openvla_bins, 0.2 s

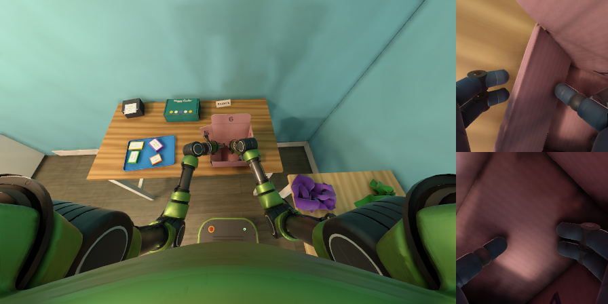R 54 26 950, 5 44 89, 72 60 -34, 53, tips 0 -36 133, 12 34 134, -12 35 134. L -83 -15 928, 5 7 100, 95 -32 -2, 50, tips 0 34 137, 12 -33 137, -12 -33 136. Base. Head 0 61. Camera 848, 0 -49 -87

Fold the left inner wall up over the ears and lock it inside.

128 128 128 128 128 128 125 128 128 128 128 128 128 128 128 128 127 126 134 140 117 151 101 128 128 128 128 128 127 128 128 128 128 128 128 128 128
